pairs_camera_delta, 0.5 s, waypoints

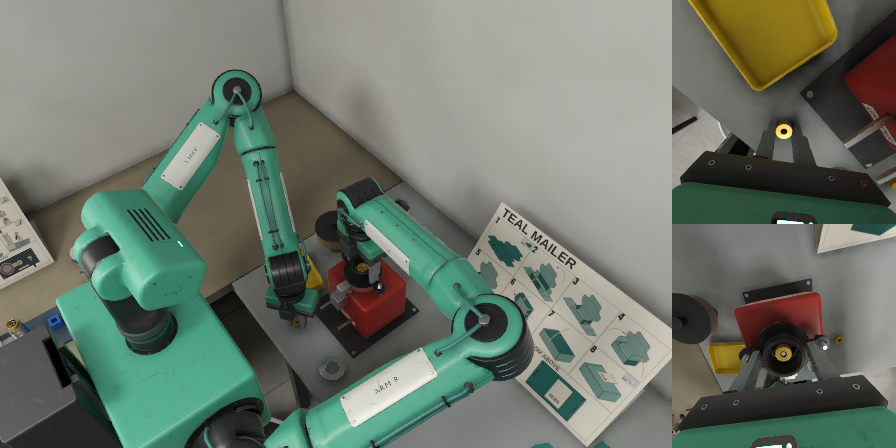R 58 91 1188, 5 65 76, 59 59 -55, 66. L -92 229 1293, 5 65 76, 96 18 -22, 23. Base. Camera 1142, -5 -65 -76

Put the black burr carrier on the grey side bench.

R: position x=+0 y=-3 z=-3 grip=-21 | L: position x=+0 y=-2 z=-3 rotation rx=+0.0 ry=-0.1 rz=+0.0 grip=+15 | base forward=+0 left=+0 turn_left=+0.0
